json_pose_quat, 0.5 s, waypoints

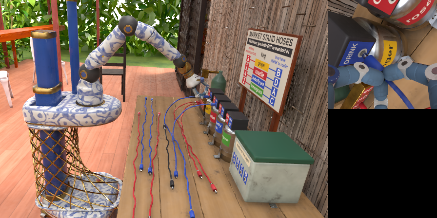R 699 7 180, 62 0 -78, -78 -1 -62, 3, tips 0 -7 128, 10 4 133, -10 3 133. Base. Camera 383 -1339 606, 7 93 -36, 100 -4 7
{"arm": {"position": [0.699, 0.007, 0.180], "rotation": [0.234, -0.670, 0.665, -0.232], "gripper": 0.003, "thumb": [0.000, -0.007, 0.128], "index": [0.010, 0.004, 0.133], "middle": [-0.010, 0.003, 0.133]}, "base": [0.000, 0.000, 0.000]}

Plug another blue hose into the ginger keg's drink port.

{"arm": {"position": [0.700, 0.005, 0.180], "gripper": 0.000, "thumb": [0.000, -0.005, 0.128], "index": [-0.003, -0.001, 0.124], "middle": [0.003, -0.001, 0.124]}}
